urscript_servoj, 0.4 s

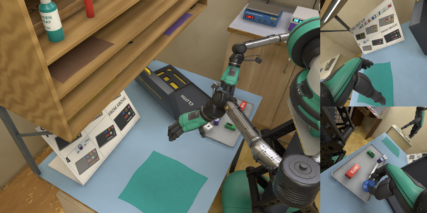R joints -45 58 27 126 92 -63 -63, 272 -296 879, 0 1 -100, 32 95 1, 11, tips 15 34 124, 25 62 126, 5 58 124, -10 40 61, -21 39 55. L joints 98 46 -100 117 54 -73 79, 488 99 1021, 0 0 -100, -100 0 0, 96, tips 15 12 123, 21 -106 124, 4 -106 125, -13 -107 122, -28 -104 102. Torso joints 321. Base. Camera 536 775 1846, 6 -70 -71, -100 -8 0
servoj([-0.7939, 1.0198, 0.4773, 2.2022, 1.5970, -1.0947, -1.1046]) # right
rq_move(225) # right
set_thumb([0.015, 0.034, 0.124]) # right
set_index([0.025, 0.062, 0.126]) # right
set_middle([0.005, 0.058, 0.124]) # right
set_ring([-0.010, 0.040, 0.061]) # right
set_little([-0.021, 0.039, 0.055]) # right
servoj([1.7106, 0.8049, -1.7447, 2.0433, 0.9371, -1.2682, 1.3745]) # left
rq_move(0) # left
set_thumb([0.015, 0.012, 0.123]) # left
set_index([0.021, -0.106, 0.124]) # left
set_middle([0.004, -0.106, 0.125]) # left
set_ring([-0.013, -0.107, 0.122]) # left
set_little([-0.028, -0.104, 0.102]) # left
set_torso([0.321])
set_base([0.000, 0.000, 0.0000])

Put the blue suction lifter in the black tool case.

servoj([-0.3942, 1.2618, 0.1106, 1.9940, 1.7061, -0.9296, -0.9991]) # right
rq_move(255) # right
set_thumb([0.018, 0.057, 0.115]) # right
set_index([0.022, 0.047, 0.120]) # right
set_middle([0.005, 0.048, 0.120]) # right
set_ring([-0.010, 0.041, 0.058]) # right
set_little([-0.021, 0.040, 0.052]) # right
servoj([1.7106, 0.8065, -1.7449, 2.0456, 0.9362, -1.2684, 1.3755]) # left
set_base([0.000, 0.000, 0.0002])
